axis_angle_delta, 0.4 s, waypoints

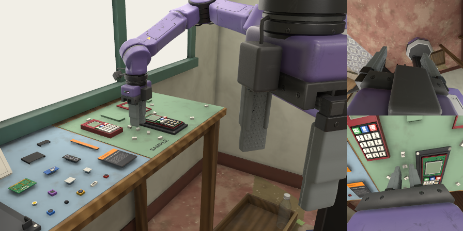R 470 -343 35, 0 0 -100, -74 -68 0, 23. L 462 362 275, 0 0 -100, 0 -100 0, 94. Base. Camera 640 590 432, -27 -89 -37, -96 29 1

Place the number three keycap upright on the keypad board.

right position: 0.0 0.0 -1.6; rotation: -0.01 0.04 -1.00 0.7
left position: 0.0 0.0 0.0
base: 0.0 0.0 0.0
